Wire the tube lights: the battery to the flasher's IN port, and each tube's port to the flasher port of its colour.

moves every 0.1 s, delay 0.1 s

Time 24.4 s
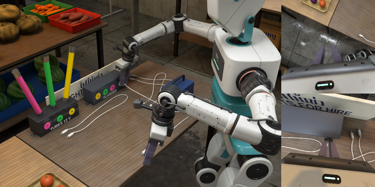C533 R473758677484598514564500577010e549678702 L503712476476597503512500599030e587663447

R498500501501500502500
hold
R498499501
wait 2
R500499500
R501499499
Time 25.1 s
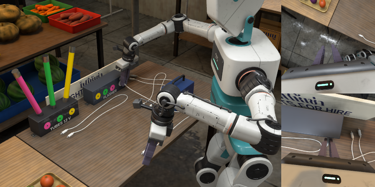C533 R473758677483598514564500577010e550678703 L502712476476597503512500599030e587663447

hold
hold
R501499498500500500516
hold
hold
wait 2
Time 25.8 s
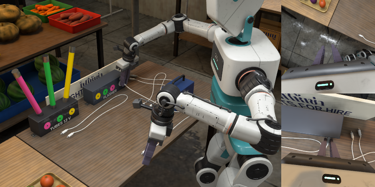C533 R474758676483597514564500577026e550678703 L502712476476597503512500599030e587663447

hold
R501498501 L500502502
R505487499 L500508513500499500500
R510475499 L499516526500496500500
R515467512500498500500 L499524538500488499500
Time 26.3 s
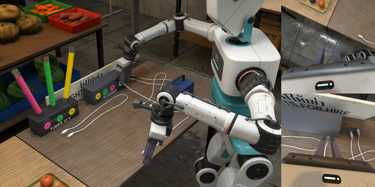C533 R476752676482597514564500577026e552676704 L502716482476597502509500600030e585662448

R517465527500495500500 L499530547500481499500
R519465538500492500500 L499532552500477499500
R520465544500489500503 L499532553500474499500
R521465546500488500500 L499533552501473500500e450490528
R521466546501488500500 L500533552501472500500e449492534
